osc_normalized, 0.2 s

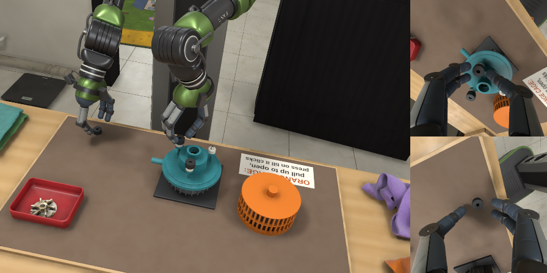R 313 -278 49, -9 6 -99, -84 53 10, 45, tips 0 -31 145, 12 30 147, -12 30 147. L 457 -65 140, 8 -16 -98, -39 90 -18, 27, tips 0 22 145, 12 -21 146, -12 -21 146. Base. Camera 1149 -153 740, -74 16 -65, 10 99 12

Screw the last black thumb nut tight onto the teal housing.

[0.000, 0.000, 0.000, 0.000, 0.000, 0.000, 0.29, 0.000, 0.000, 0.000, 0.000, 0.000, 0.000, 0.000, 0.000, 0.000, -0.010, -0.006, 0.000, -0.004, -0.004, 0.675, 0.57, 0.000, 0.000, 0.000, 0.000, 0.000, 0.000, 0.000, 0.000, 0.000, 0.000, 0.000, 0.000]
